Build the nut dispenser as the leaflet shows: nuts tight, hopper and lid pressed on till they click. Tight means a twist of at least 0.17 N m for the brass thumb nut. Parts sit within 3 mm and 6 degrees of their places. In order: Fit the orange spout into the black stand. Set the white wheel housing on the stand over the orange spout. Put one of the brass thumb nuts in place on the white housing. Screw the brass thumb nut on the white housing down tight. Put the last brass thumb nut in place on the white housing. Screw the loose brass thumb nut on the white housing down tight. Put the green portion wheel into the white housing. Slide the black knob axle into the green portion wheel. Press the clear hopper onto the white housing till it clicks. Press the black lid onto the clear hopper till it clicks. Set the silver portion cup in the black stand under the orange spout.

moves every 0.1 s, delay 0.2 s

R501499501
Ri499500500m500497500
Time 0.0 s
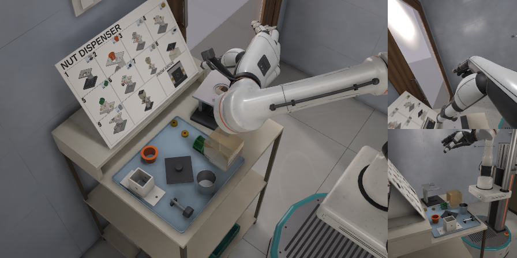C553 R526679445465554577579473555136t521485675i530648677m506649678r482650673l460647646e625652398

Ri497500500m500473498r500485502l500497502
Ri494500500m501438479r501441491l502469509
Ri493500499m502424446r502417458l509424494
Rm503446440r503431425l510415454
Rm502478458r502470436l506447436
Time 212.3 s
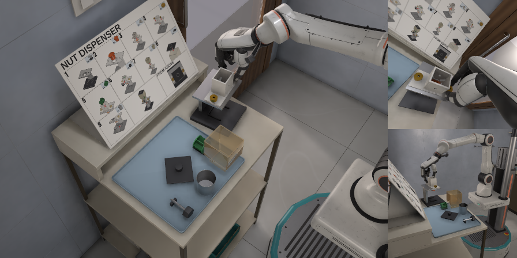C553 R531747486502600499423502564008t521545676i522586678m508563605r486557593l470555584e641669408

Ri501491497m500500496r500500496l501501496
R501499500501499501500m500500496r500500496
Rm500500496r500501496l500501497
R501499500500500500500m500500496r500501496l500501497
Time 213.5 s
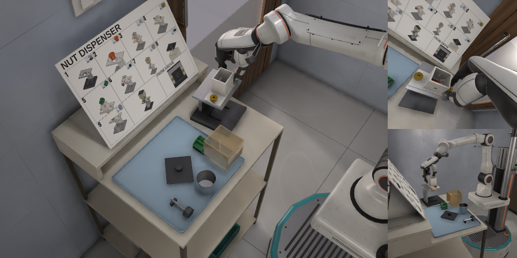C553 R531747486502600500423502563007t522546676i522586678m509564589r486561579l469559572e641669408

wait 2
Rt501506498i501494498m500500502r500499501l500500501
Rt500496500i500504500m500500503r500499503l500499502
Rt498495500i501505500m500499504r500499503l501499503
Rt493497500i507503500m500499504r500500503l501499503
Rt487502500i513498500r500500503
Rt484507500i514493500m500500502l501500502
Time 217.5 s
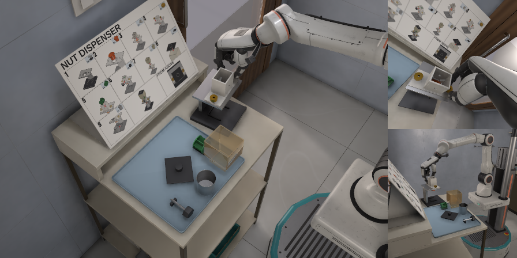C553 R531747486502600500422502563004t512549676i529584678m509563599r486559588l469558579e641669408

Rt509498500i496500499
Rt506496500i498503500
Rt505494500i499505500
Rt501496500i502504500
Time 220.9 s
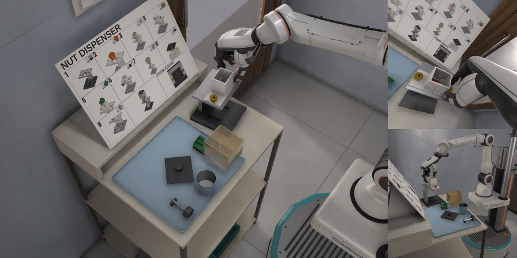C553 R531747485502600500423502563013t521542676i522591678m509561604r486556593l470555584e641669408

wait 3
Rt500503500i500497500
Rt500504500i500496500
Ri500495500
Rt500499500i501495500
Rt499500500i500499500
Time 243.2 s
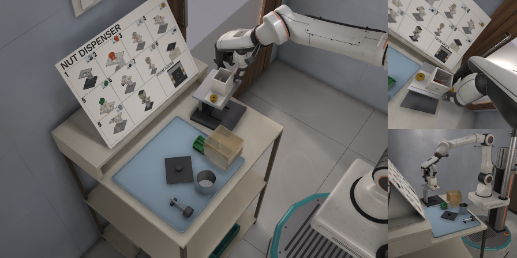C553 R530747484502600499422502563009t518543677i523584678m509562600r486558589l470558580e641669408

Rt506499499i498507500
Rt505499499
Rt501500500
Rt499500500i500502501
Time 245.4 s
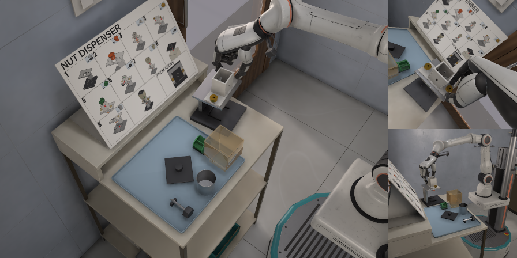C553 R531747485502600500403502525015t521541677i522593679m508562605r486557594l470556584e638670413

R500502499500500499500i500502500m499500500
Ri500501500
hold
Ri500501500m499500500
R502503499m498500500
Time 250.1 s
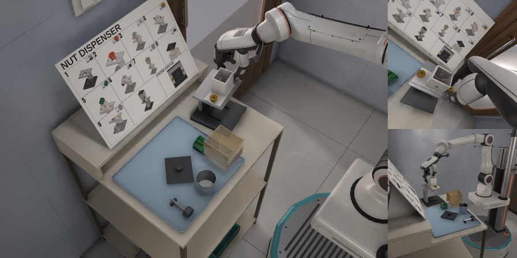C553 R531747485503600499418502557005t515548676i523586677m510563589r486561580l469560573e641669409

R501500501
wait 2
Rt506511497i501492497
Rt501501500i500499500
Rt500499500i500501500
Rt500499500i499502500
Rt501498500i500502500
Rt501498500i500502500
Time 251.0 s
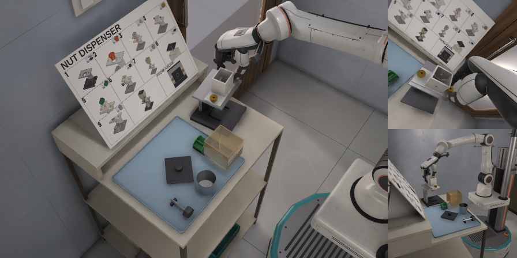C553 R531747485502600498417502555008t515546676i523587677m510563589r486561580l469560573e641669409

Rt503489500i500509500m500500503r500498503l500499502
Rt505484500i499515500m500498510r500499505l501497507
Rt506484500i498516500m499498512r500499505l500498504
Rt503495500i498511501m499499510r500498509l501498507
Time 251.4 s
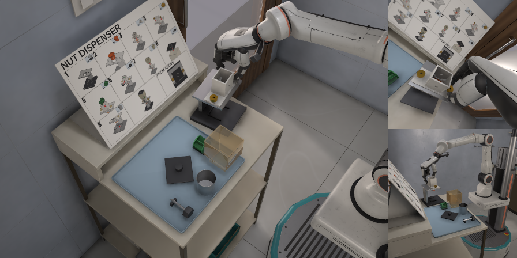C553 R531747485502600498417502555012t516543676i523591677m510563590r486560580l469559573e641669409

R501493500t501502500i499499500m500500506l501499506
R501482500501499500500i500494500m500500504r500499507l501499505
R501471499501495500500i500494500
R501465499501488500500l500499501
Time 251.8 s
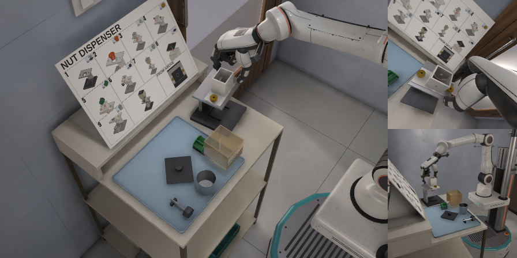C553 R531746485502600498417502555030t521532676i521604678m509561603r486557591l470556583e641669409

R500465497501483501500m500501501
R498469493500481501500
R494475485500481501500
R490484477500482501500
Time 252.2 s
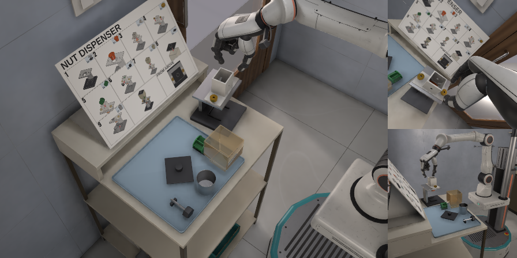C553 R530731484501600501408501538027t521533676i521601678m509561605r486557594l469555584e641669409

R487490470500482501500
R486495467500482501500
R486499467500482501500
R487504469500482502500
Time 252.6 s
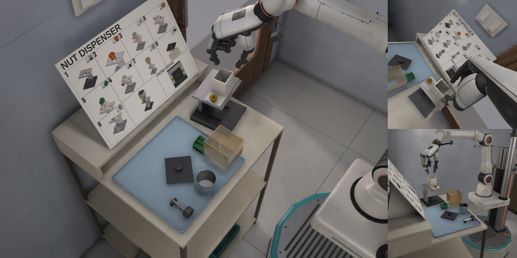C553 R525725473499600502401499510027t521533676i521600678m509562605r486557594l469555584e640670410

R487510470500481502500
R488517472500481501500
R489522475500482501500
R490526477500482502500
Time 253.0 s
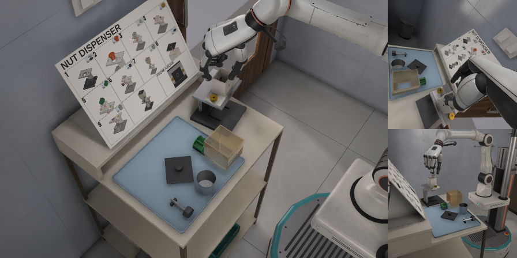C553 R519728459497600503402498482027t521533676i521600678m509562605r486557594l469555584e637670410

R491529478500482501500
R491531478500482501500
R490530478500482501500
R491530478500482501500
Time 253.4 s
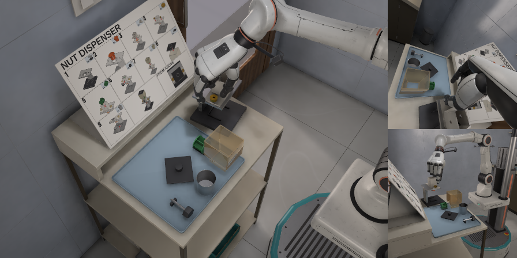C553 R515738450495600503409497459027t521533676i521600678m509562605r486557594l469555584e634671412

R492531480500482501500
R493532484500482502500
R495531490500484502500
R497530495500488501500
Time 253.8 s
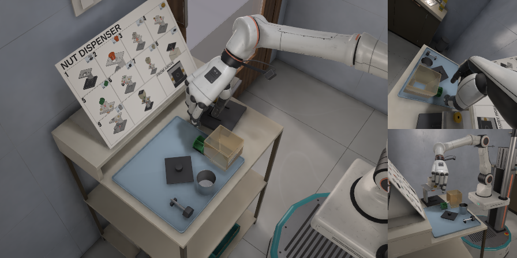C553 R511753440493600502427496432027t521533676i521600678m509562605r486557594l469555584e624673416

R499524499499493500500
R500516501
R501509501500500500500
hold
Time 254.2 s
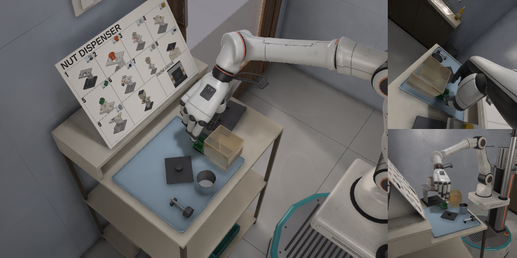C553 R509764438492600501438495422027t521533676i521600678m509562605r486557594l469555584e619675419

hold
hold
hold
hold
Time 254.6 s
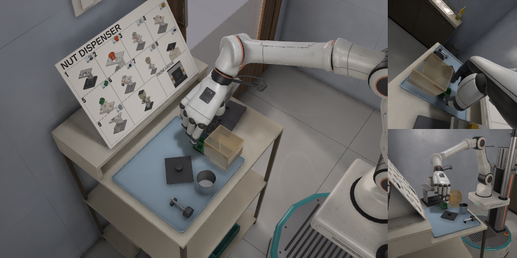C553 R509767438492600501438495422027t521533676i521600678m509562605r486557594l469555584e618676420

R501505500t500501500i500498500
R501510500t500504500i500496500
R501512500i500495500
R501511500t500504500i500495500
R501509500t500503500i500495500
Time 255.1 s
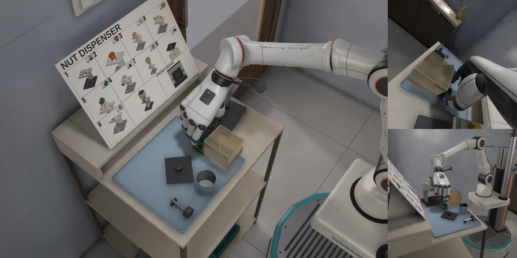C553 R509770438492600501438495422023t521535676i522598678m509562605r486557594l469555584e617676420

R500506500t500503500i500496500
R500504500t500503500
R501502500t500501500i500497499
Rt500509498i501490497m500500497r500500497l501501498
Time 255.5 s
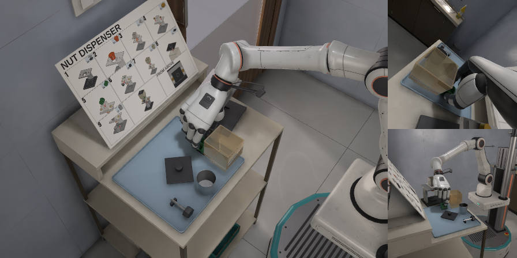C553 R509774438492600500438495422017t522539676i522593678m509562605r486557594l469555584e616677421

Rt499500500i500499500m499500500r499500500l501500500
Rt500507499i500493499m500500498r500500498l501501499
Rt501514496i501487496m500500496r500500496l500501497
Rt502517495i502484495l501501496
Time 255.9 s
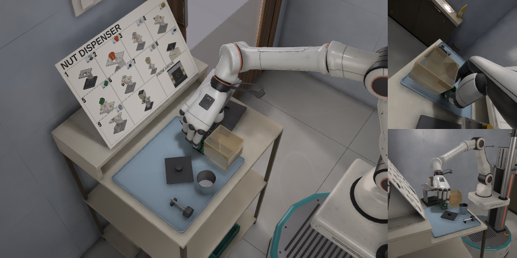C553 R509774438492600501438495422011t521543676i522588677m509562604r486557593l470555583e616677421

Rt500495502i499507502m500500503r500500503l500500502
Rt500492502i499509502m500500503r500500503l500500502
Rt499492502i498510502m500500503r500500503l500500503
Rt499497501i499504501m500500502r500500502l500499502
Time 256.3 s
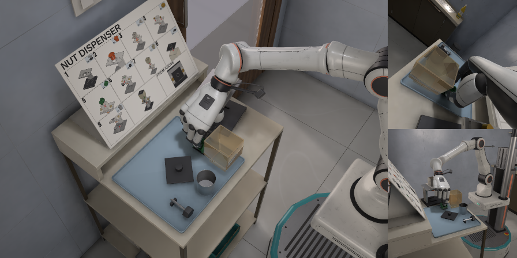C553 R509774438492600501438495422008t522545676i522587677m509562603r486557591l470556582e616677421

Rt500501500i500499500
hold
hold
hold
Rt500505500i500494500
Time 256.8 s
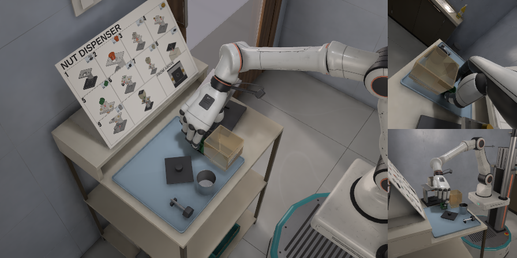C553 R509774438492600501438495422015t521541677i522592678m509562606r486557594l469555585e616677421

Rt500506500
Ri501494500
Rt500505500i501494500
Rt500502499i500497499
Rt501506498i501493498m500500498r500500498l501500498
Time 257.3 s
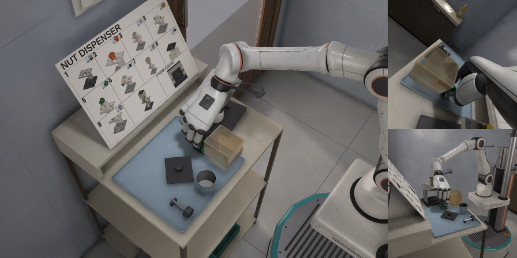C553 R509774438492600501438495422006t521546677i522586679m509562606r486557594l469555585e616677421

Rt501511496i501490496m500499495r500500496l501501496
Rt501513496i502488496r500500496
Rm500500495r500500496l501501496
Rm500500495r500500496l501501496
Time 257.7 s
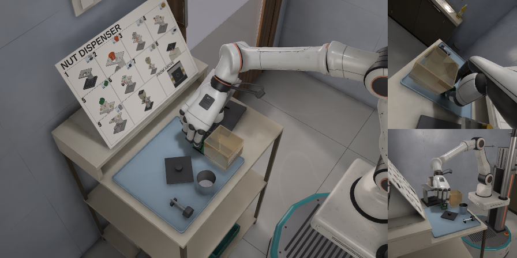C553 R509774438492600501438495422004t521547676i522584678m509561602r486557590l470556581e616677421

Rr500500496
Rm500500496r500501496l500501497
Rm500500496r500501496l500501497
R501494500
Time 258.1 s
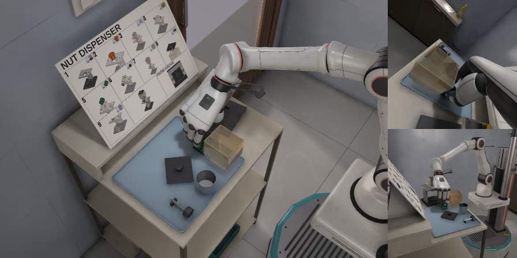C553 R509774438492600501438495422004t521547676i522584678m509562597r486557586l470557577e616677421

R501484500500499501500m500500496r499501496l500501497
R502471501
R504461503500498500500m500501497r499502498l500501498
R505454507500497499500
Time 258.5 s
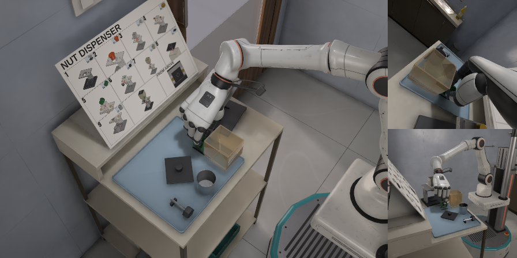C553 R509768438491600501439495421005t521547676i522584678m510562592r486558581l469559573e618676420

R508452514500497499500m500502498r500502499
R510451520500497499500
R511451522500496499500
R512451522500496499500
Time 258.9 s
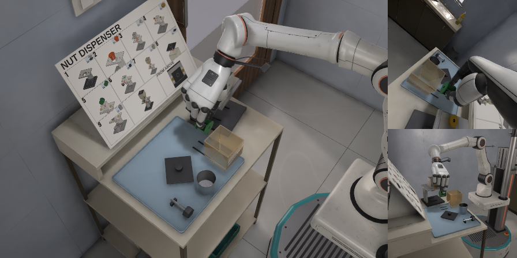C553 R511750443491600501442495419006t521547676i522584678m510564590r486560580l469559573e620675420

R512452522500497499500
R513455526500497499500
R516463533501496498500
R519472539501496498500
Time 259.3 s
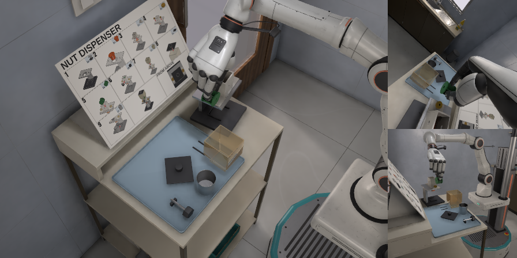C553 R516726454490600500447495416006t521547676i522584678m510564589r486560580l469559572e618677425

R520481540500497498500
R517492535500498499500
R511506522500498499500
R506515511
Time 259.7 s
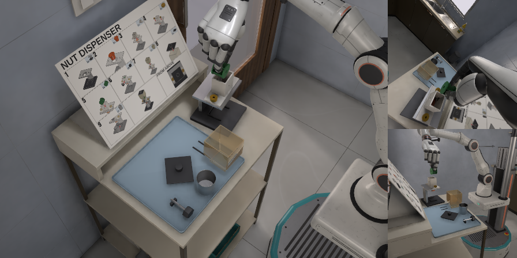C553 R522717469491600500450496413006t521547676i522584678m510564589r486560580l469559572e614681432

R502515503
R501510500
hold
Rt502513497i501490497r499501499
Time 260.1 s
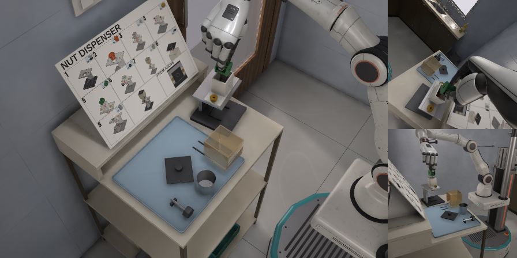C553 R524723473492600500451496413006t521547676i522584678m510564589r486560580l469559572e614682436

hold
hold
hold
hold
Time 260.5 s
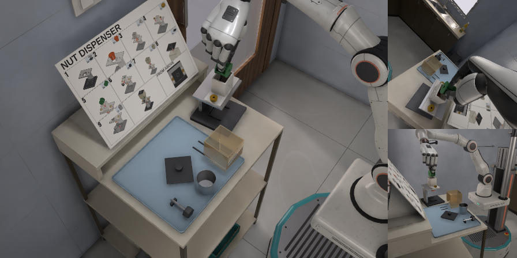C553 R524723473492600500451496413005t522548677i522584678m510564589r485561580l469559572e614682435

hold
R500500501499500498500
R499500502497500494500
R497502502495501491500
R497502502494501490500
R498502502495500492500
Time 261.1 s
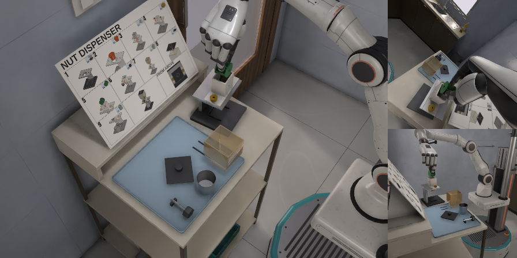C553 R524723474496600498451497413005t522548677i522584678m510564589r485561580l469559572e611685438

R499502501
R501502499
R502503499
R501503500
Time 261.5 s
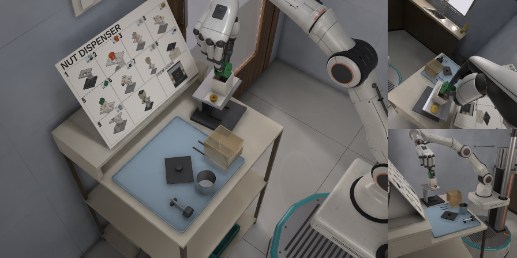C553 R523724474506599492450496413005t522548677i522584678m510564589r485561580l469559572e604692444

R499501501
R500500501501500501500
R502502499502500503500
R504503498502500505500
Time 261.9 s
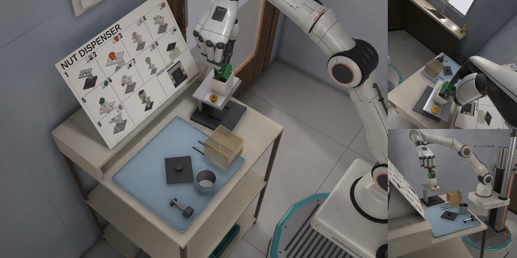C553 R522725474506599492450496413005t522548677i522584678m510564589r485561580l469559572e603693444

R504503498503500506500
R504504498503501506500
R504503498503501505500
R504503499503500505500
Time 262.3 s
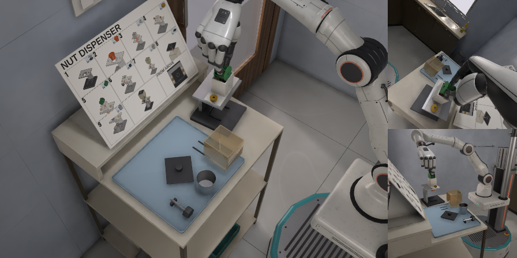C553 R523727474500600496450496413005t522548677i522584678m510564589r485561580l469559572e610686439

R503504498
R502504499
R501505500
R501504500
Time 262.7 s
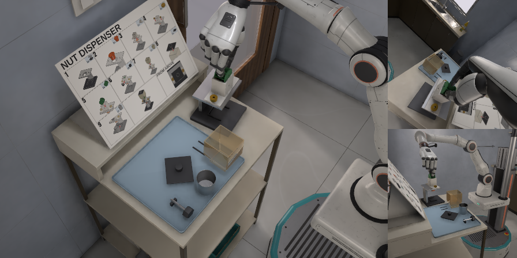C553 R524729473494600499450496413005t522548677i522584678m510564589r485561580l469559572e614683436

R501502500
hold
R501500499
hold
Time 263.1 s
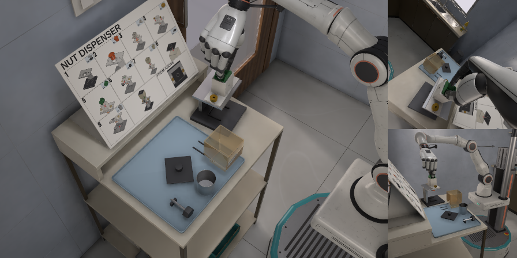C553 R524732473494600499451496413005t522548677i522584678m510564589r485561580l469559572e614683436

Rt501511497
R501499500t501505499i501495499
Rt500499500i500501500l500500501
Rl500500501
Rt500498500i500501500l501500500
Rt500497500i500502500l501500500
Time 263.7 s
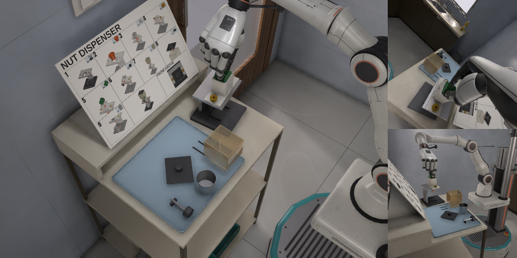C553 R524732473494600499451496413006t522547677i522585678m510564589r485561580l469559572e614682436

Rt500496500i499503500
Rt500489500i499509499m500501504r500500504l500499502
Rt500481500i499517499m499498509r500499506l501496505
Rt499473500i499523499m499499506r500497510l500499505
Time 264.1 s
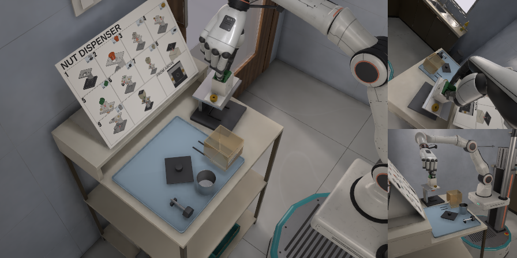C553 R524732473494600499451496413009t522546676i522588678m510564589r485561580l469559573e614682436

Rt499472500i500512500m499498509l502497505
Rt499490501i500502501m500499508r500501504l501499507
Rt500504501m500499507r500500503
Rt500508501l501500503
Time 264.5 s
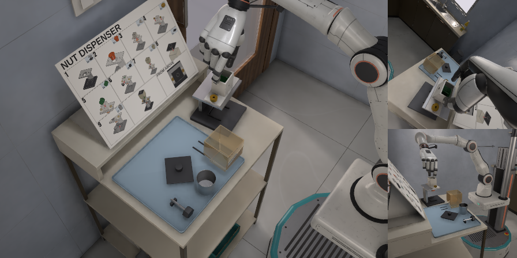C553 R524732474494600499451496413045t521519676i521609677m509562600r485558590l469556579e614683436

Rl501500501
R501492500m500500501r500499502
R501482499500501500500t500501500
R501481497501506497500
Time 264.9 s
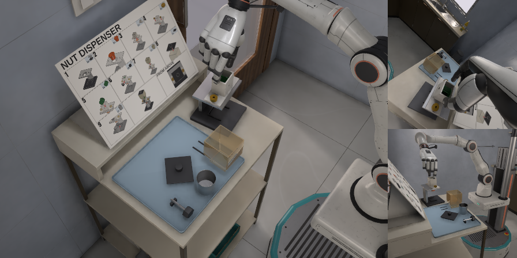C553 R524731473494600499451496413037t521526677i521607678m509561605r486558592l470555584e614683436

R500488493502512494500
R499496488503515492500
R499500485503516492500
R499503483503515492500
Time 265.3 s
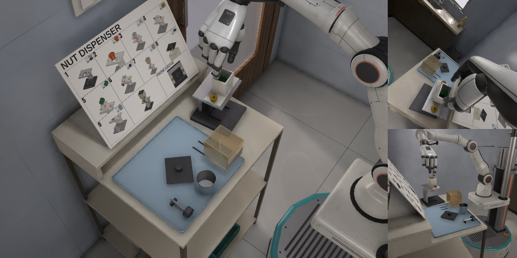C553 R524726472499600501443500418036t521526677i521607678m509561605r486557594l470555584e614682434

R500504483503515492500
R500503483503515493500
R500503484503516493500
R499503484503516492500
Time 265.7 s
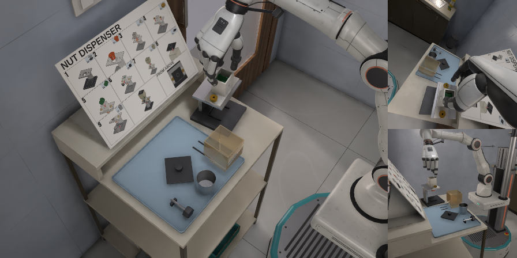C553 R524727466514599504426513434036t521526677i521607678m509561605r486557594l470555584e617678427

R499504484503515492500
R500504484503515493500
R500504484503515493500
R500503484503515492500
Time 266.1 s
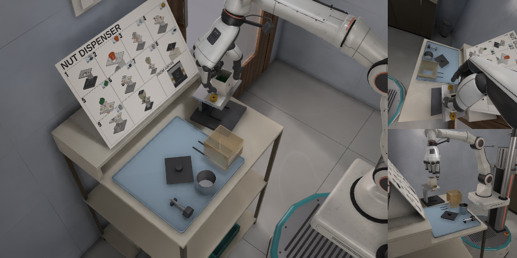C553 R524729458529596504414528458036t521526677i521607678m509561605r486557594l470555584e619676420

R500504484503515492500
R500505484503515492500
R500505484503515492500
R499505485502515492500
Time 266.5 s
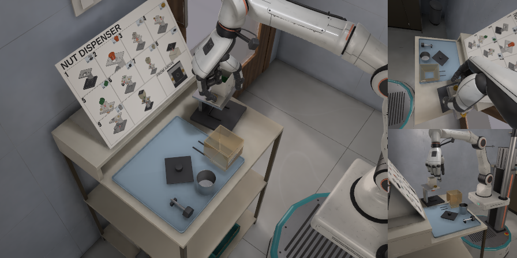C553 R525731452540592501411539478036t521526677i521607678m509561605r486557594l470555584e619675418

R500504486502515492500
R500505485503515491500
R500505485503515491500
R499505486503515491500
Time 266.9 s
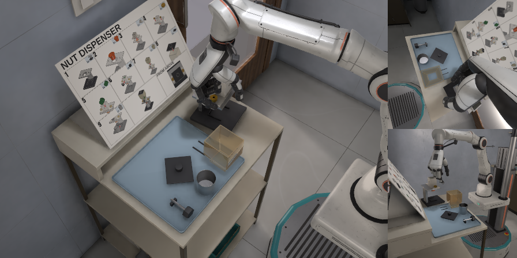C553 R525733445551586494414551501036t521526677i521607678m509561605r486557594l470555584e616676416

R499504486503515492500
R499505486502515492500
R500505486502515491500
R500505486502515491500
